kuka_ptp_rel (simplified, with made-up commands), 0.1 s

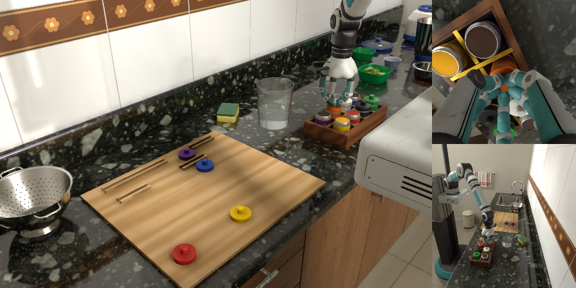R joints 41 56 83 0 41 39, 525 -398 945, 0 0 -100, 17 -98 0, 9, tips 0 -12 146, 12 -4 146, 8 11 146, -8 10 146, -11 -4 146. Torso joints 843. Base. Camera -30 664 1463, 63 -60 -50, -70 -71 -3

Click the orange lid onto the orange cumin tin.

PTP_REL {A1 0.00, A2 0.28, A3 -0.13, A4 0.00, A5 -0.14, A6 -0.01}
GRIP(0.0)
